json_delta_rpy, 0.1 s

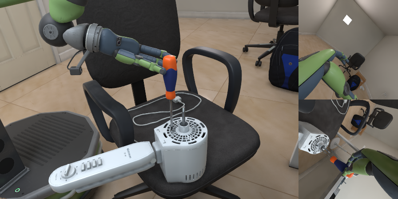R -6 -738 777, -18 -97 -17, 95 -12 -30, 22, tips 26 48 146, 24 87 145, 6 83 147. L 533 -87 1014, 38 -88 -27, -92 -36 -12, 118, tips 15 27 141, 23 -110 144, 6 -110 144. Camera -432 -980 987, 72 47 -52, 50 -86 -10

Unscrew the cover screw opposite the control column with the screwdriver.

{"right": {"grip": 0.06}}
